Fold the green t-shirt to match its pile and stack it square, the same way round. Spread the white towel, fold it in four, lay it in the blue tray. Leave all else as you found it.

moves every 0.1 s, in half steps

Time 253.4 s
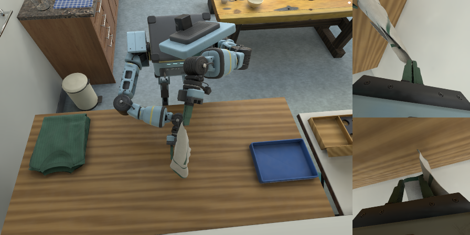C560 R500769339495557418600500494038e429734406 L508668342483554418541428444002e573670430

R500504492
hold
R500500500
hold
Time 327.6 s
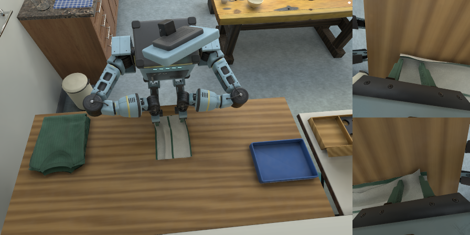C560 R469792410502600500488500599041e393724398 L509791416498600499511500401042e587735419

L501506499500500500503
hold
L500506500500500500497
hold
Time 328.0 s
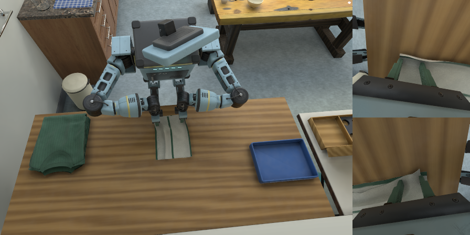C560 R469792410502600500488500599041e393724398 L509791416498600500511500401042e587735419

L500506500500500500490
hold
L501504499500500500509
hold
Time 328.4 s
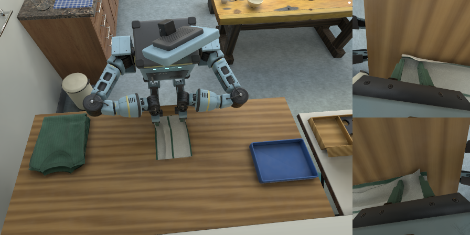C560 R469792410502600500488500599041e393724398 L509791416498600500511500401035e587735419

hold
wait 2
R500506497 L500506497
R500506494500500500495 L500506494500500500495
R501506493 L501504493
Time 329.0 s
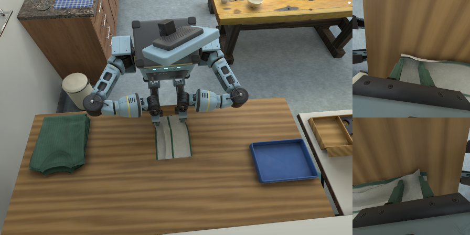C560 R469792409502600500488500599036e393724398 L509791416498600500511500401038e587735419

R501506493500500500490 L503506491500500500494
R501506493 L501506490
R499506493500500500496 L501504490500500500494
R500506492
